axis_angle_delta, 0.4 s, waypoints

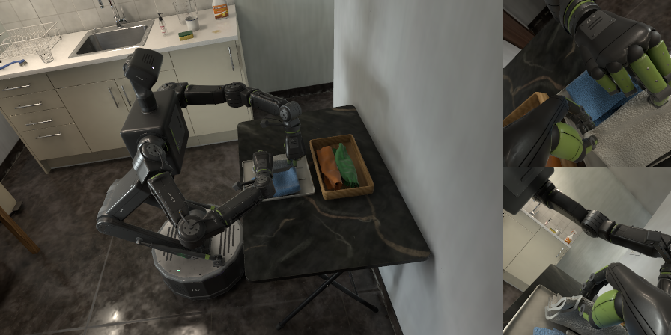R 420 -92 80, -2 70 -72, -3 72 70, 6, tips 16 38 123, 24 58 125, 6 62 126, -10 43 56, -22 42 51. L 547 -81 75, -1 43 -90, -4 90 43, 6, tips 17 -36 124, 24 -57 124, 6 -58 124, -10 -43 56, -22 -42 51. Base. Camera 525 -1177 1029, -10 74 -66, 99 0 -15

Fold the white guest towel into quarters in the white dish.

right position: -0.1 -1.3 -1.3; rotation: -1.00 0.00 0.06 3.2; gripper: 0.0; thumb: 0.1 1.2 -0.4; index: -0.1 -0.5 -0.2; middle: 0.0 -0.9 -0.3; ring: 0.0 0.0 0.0; little: 0.0 0.0 0.0
left position: 0.0 -1.1 -0.9; rotation: -0.98 0.17 0.05 1.2; gripper: 0.0; thumb: 0.0 -1.3 -0.4; index: -0.1 0.5 -0.2; middle: 0.1 0.4 -0.2; ring: 0.0 0.0 0.0; little: 0.0 0.0 0.0
base: 0.0 0.0 0.0
